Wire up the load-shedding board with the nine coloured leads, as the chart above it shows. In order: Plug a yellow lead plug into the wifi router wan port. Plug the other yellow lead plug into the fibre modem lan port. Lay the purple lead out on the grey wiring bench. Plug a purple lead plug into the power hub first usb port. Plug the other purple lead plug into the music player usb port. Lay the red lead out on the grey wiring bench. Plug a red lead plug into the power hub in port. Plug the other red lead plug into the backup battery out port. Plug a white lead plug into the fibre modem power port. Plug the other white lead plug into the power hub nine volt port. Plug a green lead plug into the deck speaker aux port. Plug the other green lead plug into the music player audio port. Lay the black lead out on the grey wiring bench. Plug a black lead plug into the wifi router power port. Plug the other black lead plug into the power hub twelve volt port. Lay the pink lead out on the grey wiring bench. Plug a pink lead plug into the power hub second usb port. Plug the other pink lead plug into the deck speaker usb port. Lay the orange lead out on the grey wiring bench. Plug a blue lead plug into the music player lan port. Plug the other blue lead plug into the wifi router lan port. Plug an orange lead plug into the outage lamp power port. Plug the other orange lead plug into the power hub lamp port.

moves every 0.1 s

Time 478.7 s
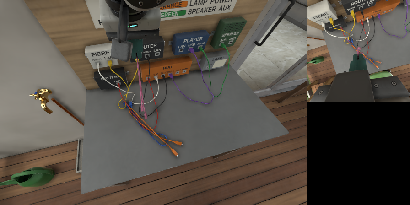C557 R493549320495593537599500512003e582497302 E486557

hold
hold
hold
hold
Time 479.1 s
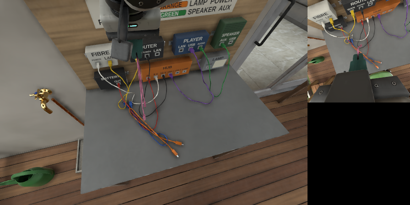C557 R493549320495593537599500512003e582497302 E486557

hold
hold
hold
hold
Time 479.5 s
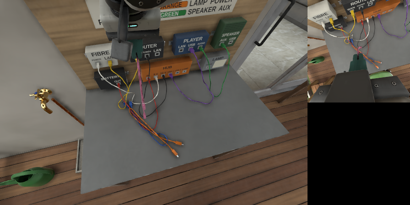C557 R493549320495593537599500512003e582497302 E486557

hold
hold
hold
hold
